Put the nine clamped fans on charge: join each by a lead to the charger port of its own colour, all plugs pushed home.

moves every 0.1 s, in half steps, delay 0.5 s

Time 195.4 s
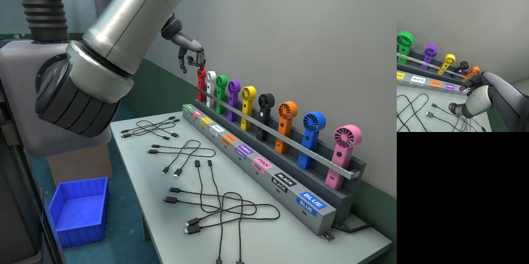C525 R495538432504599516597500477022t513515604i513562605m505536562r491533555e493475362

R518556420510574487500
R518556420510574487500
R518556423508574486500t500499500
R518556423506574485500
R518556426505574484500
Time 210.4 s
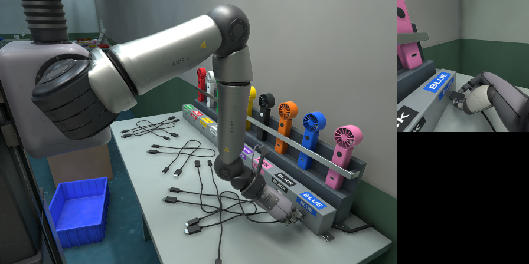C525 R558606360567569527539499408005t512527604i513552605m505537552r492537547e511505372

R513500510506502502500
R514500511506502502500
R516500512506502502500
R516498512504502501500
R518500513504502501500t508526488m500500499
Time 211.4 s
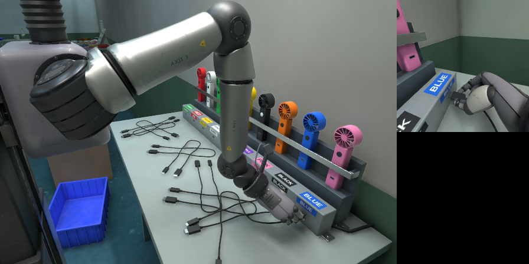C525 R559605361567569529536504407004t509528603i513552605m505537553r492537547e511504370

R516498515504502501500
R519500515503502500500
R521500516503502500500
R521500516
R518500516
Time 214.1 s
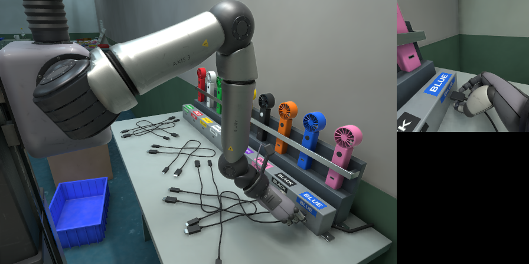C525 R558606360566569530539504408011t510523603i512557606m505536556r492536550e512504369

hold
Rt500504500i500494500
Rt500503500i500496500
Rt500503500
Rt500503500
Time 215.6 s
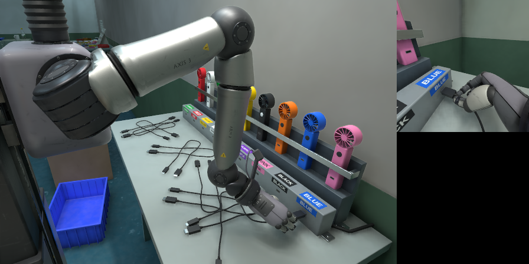C525 R554607358566568532544501410000t513534603i516544604m505537561r492534553e512506370

R500500503i500499500
R502500504498500499500t500499500m500500501r500500501
R505498506i500501500m500500502
R506496505r500500502
R508496506m500500502
R510496507t500499501m500500502
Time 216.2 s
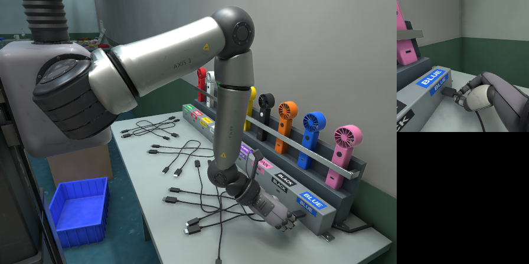C525 R554607358566568532544501410000t513533603i514543605m505537557r492534551e512506370

R513496510i500502501r500500501
R510498510i500501500
Rt500498500i499505500m500500504r500500503
Rt500498500
Ri499505500
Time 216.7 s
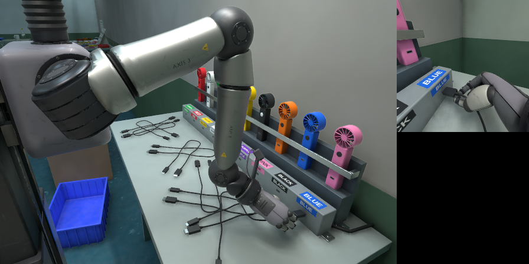C525 R556607359566568532544500410000t512532604i514544605m505537559r492534553e512506370

Rm500500503
hold
R499498502
Ri500499500
Rm499500501
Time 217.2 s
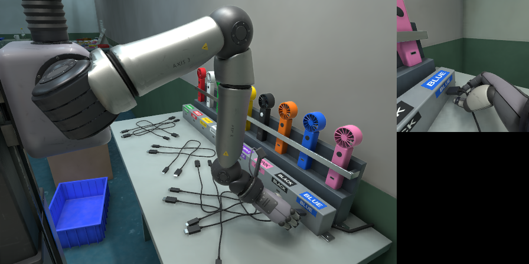C525 R557606360566568532544500410000t512530604i513549605m505537562r492534555e512506370

hold
Ri500499500m499500500
Ri500499500
hold
Rm500501500
hold
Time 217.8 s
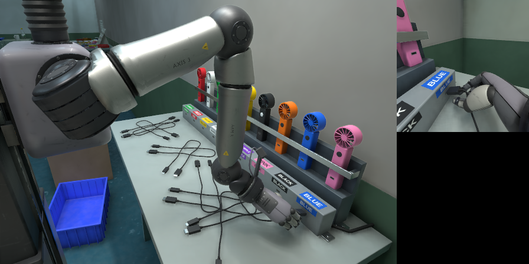C525 R557606360566568532544500410001t512530604i513550605m505536563r492534556e512505370

hold
Rm501500500
hold
Ri500499500
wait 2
R499504502m500500501
R499506502i500499500
R499510502
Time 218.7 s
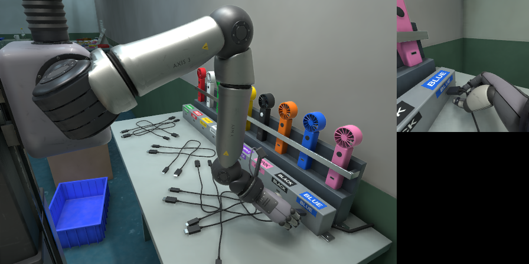C525 R557606360566568532544500410001t512530604i513549605m506537562r492534556e512505370

R500510503
R500510503
R500508503
hold
R499502502m499500501
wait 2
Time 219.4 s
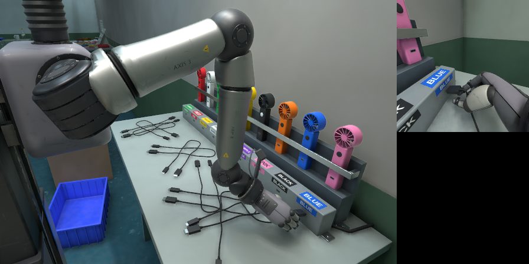C525 R557608360566568532544500410000t512530604i513549605m506537562r492534556e512507370

Ri500501500
hold
hold
hold
hold
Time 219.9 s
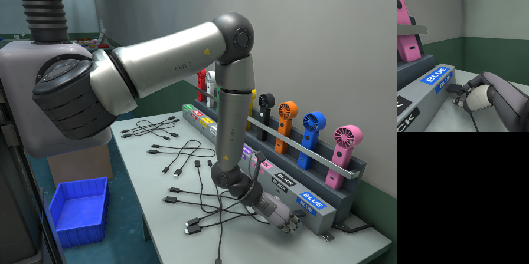C525 R557609360566568532544500410000t512530604i513548605m505537562r492534556e513508371

Rm501500500
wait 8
Rm499500501
Rt500493500i499506500
Rt500489500i499510500
hold
hold
hold
R502498501
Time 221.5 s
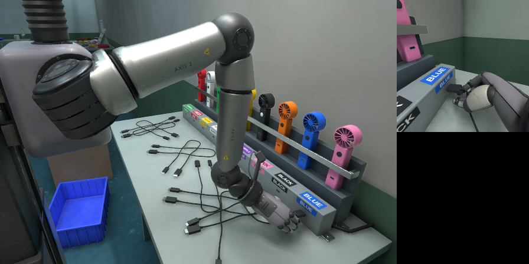C525 R557609360566568532544500410002t512529604i513550605m505537563r492534556e513508371

hold
R502496501
R500494500m501500500
R500492500
R500490500
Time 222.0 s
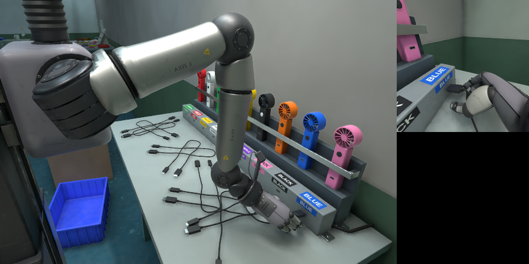C525 R557609360566568532544500410016t512519604i513559605m505537563r492534556e513508371

R500486500
R500484497
R500482497
R500484497
hold
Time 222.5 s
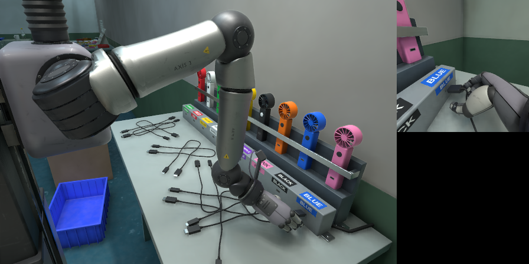C525 R557608360566568532544500410016t512519604i513559605m506537562r492534556e513507370

Rm499499500
hold
hold
hold
R499504502
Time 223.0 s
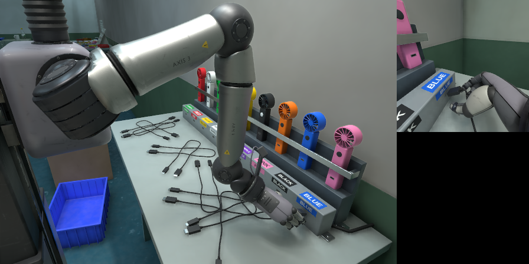C525 R557605359566568532544500410016t512519604i512559605m506537562r492534556e512504369

R499508502m500501500
R496514502
R496516502
R496516502
R496516502
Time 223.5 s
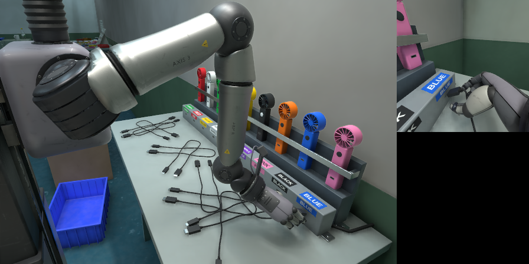C525 R557605359566568532544500410016t512519604i513559605m505536562r492534556e512504369

R496516502
R496514502
R498512503
R498508503m500500501
hold
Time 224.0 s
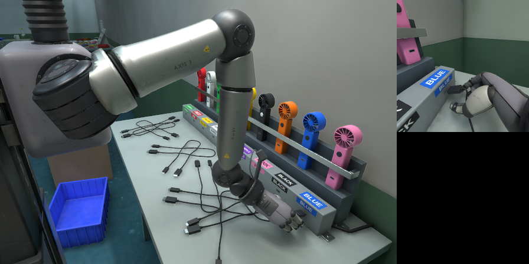C525 R557608359566568532544500410016t512519604i513559605m505537562r492534556e513507370

hold
hold
R500500503
R501500506
R501502508
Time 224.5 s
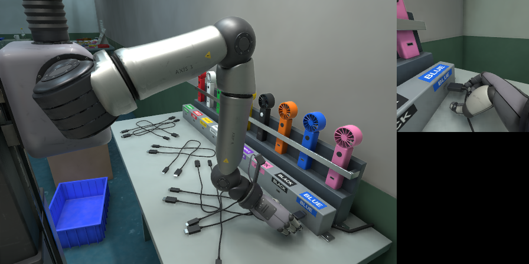C525 R557611360566568532544500410016t512519604i513559605m505537562r492534556e513510370

R503500510
R504500508
R505500506
hold
Rm501501500
R500498503
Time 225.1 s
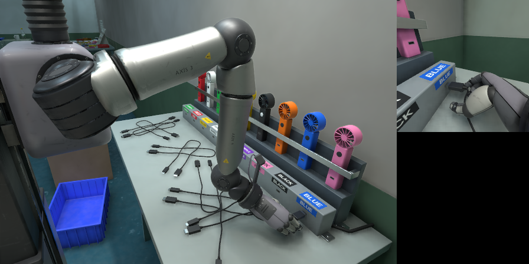C525 R557612361566568532544500410016t512519604i512559605m505536563r492534556e513511371

hold
hold
R500498503
R502498504m499499501
R502498507
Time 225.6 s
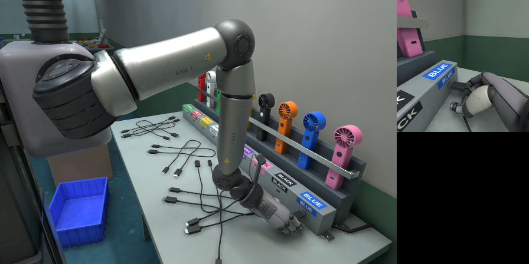C525 R558612361566568532544500410017t512519604i512559605m506537562r492534556e513511371

R502500507
R504500505
R505500504
hold
hold
hold
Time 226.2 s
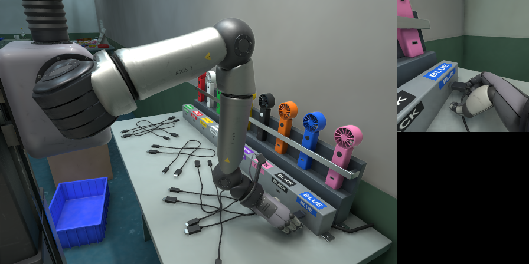C525 R558611362566568532544500410016t512519604i512559605m505536563r492534556e513511371

hold
R503498502
hold
R505498504
R505500504
R505500504
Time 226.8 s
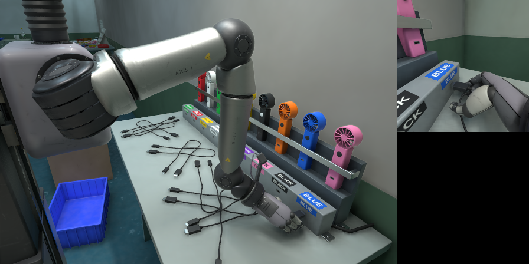C525 R559612362566568532544500410016t512519604i512559605m505536563r492534556e513511371

Rm500501500
hold
hold
R496498499501500498500t501503500i501496500
R491496496504500495500t501512498i502488497m500500499r500500498
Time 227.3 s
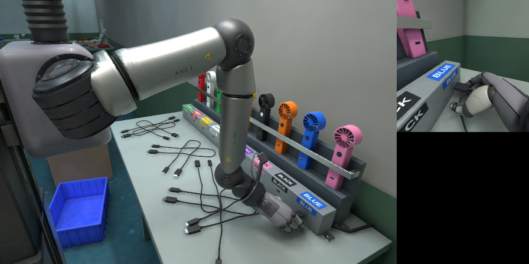C525 R559612363566568532544500410016t512519604i512559605m505536562r492534556e513511371

R486496492506500489500t501505499i501495499m500500501r500499500
R486494489506500485500t500499500i499503500
R486494489509500482500r500500501
R486492489510500480500
R490490490510500480500m500499501
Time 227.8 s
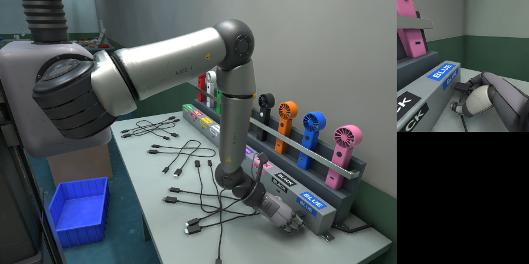C525 R559611362567567532543500410012t513522604i513555605m505537561r492534555e513511371

R492490491509500479500
R493490492509500479500
R494492495509500482500
Rm500500499
hold
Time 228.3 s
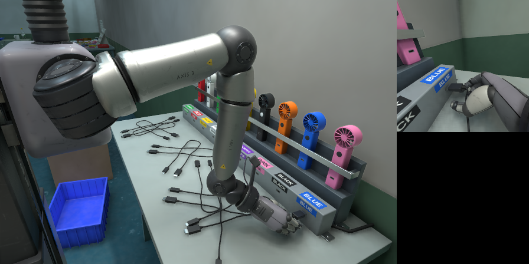C525 R557610360575556536544500410013t513521604i513558605m505537563r492534556e515514370

hold
hold
hold
hold
R499496502
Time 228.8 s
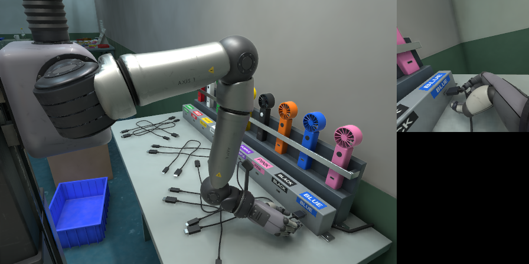C525 R556608359580546539544500410013t513521604i513558605m505536562r492534556e515518370

R500492500
R500490500
R500490500
hold
hold
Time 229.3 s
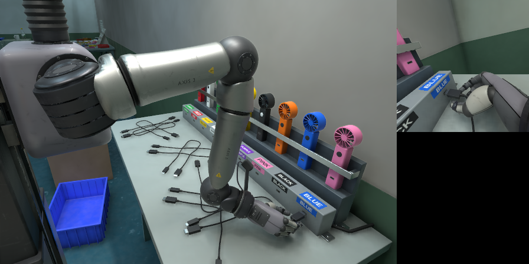C525 R556608359580546539544500410013t513521604i513558605m505536562r492534556e515518370

hold
R500496500494500511500
R502496501487500523500t500502500i500498500e489462504
R502494501483500532500t500503500i500497500
R502494504483500535500t500502500i500498500
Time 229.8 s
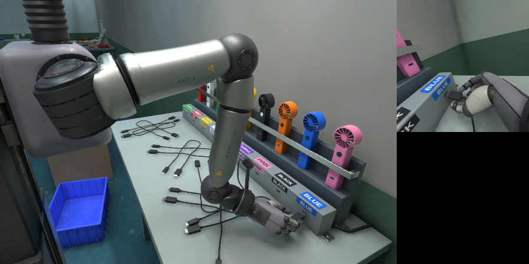C525 R556607359580546539544500410013t513521604i513558605m505536562r492534556e515517370

R500494503488500526500t500504499i500496499r500500499
Rt501510497i502489497m500500498r500500497
Rt501516495i502484495m500500497
Rt501513496i502487496
Rt501509497i501492497m500500497r500500498
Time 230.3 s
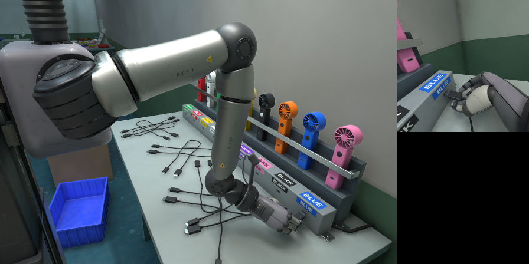C525 R557607359572560535543500410010t513523604i513556605m505536562r492534556e513510370

Rt501506499i501495499m500500497r500500498
Rt499494504i499506504m500500503r500500503
Rt499495504i499505504
Rt499498502i499502502
Rt500503501i500497501m500501502
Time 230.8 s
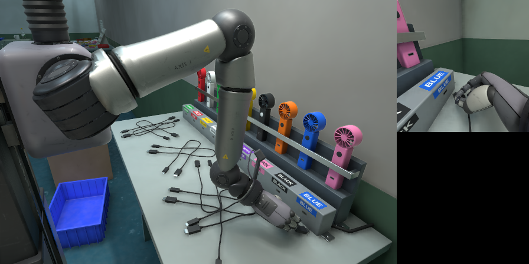C525 R557607359568566533543500410000t514535601i514544602m505536559r492534552e513507370

Rt500505500i501495500
Rt500505500i501494499
Rt500505499i501493498
Rt501511496i502487495m500500498r500500498
R499498502499500502500t501505498i501494498m500500497
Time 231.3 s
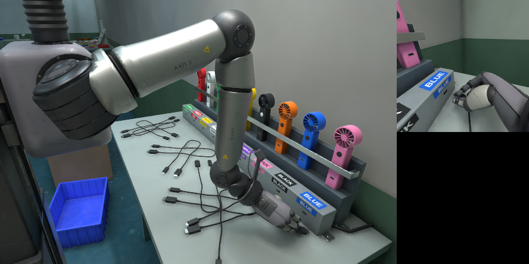C525 R557607359568565533543500410000t513532604i513548606m505536562r492534555e513507370

R498498503498500503500r500500497
R499496504m500500497
Rt500504498m500500497r500500498
Rr500501498
Ri500496499
Ri501496499
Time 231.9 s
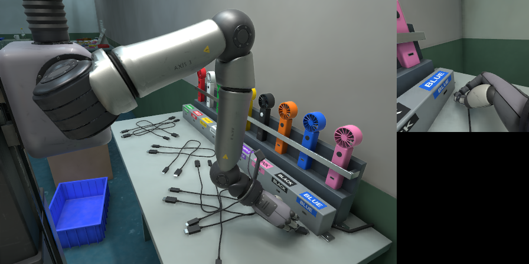C525 R557607359568566533543500410000t513535605i514543605m505537560r492534554e512507370

hold
Rt501502499i501498499m500500501
Rt500494500i499506500m500500502r500499502
Rt500486500i498516500m500500504r500499504
Rt500484500i498522501m500500505r500499504
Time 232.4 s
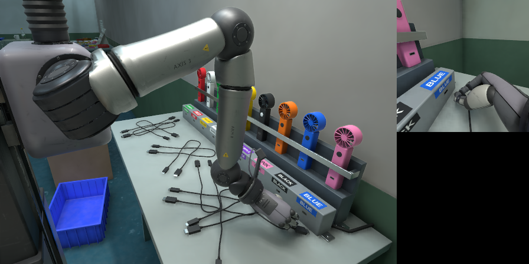C525 R557607359567567532543500410000t512534604i514543606m505537557r492535551e512506370

Rt500488500i499515499r500500503
Ri499507499
Rr500500501
hold
hold
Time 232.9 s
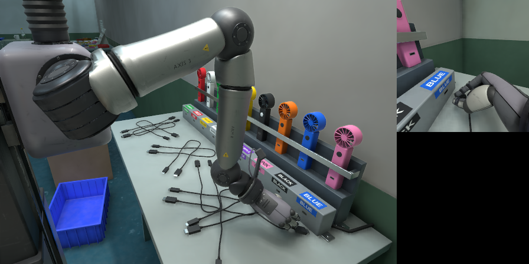C525 R557607359567567532543500410010t512523604i513554606m505537561r492534554e512506370

Rt500501501i500499500
R492494497
R482484491t500501500
R465470483
R445454476
R438448473
R441450472
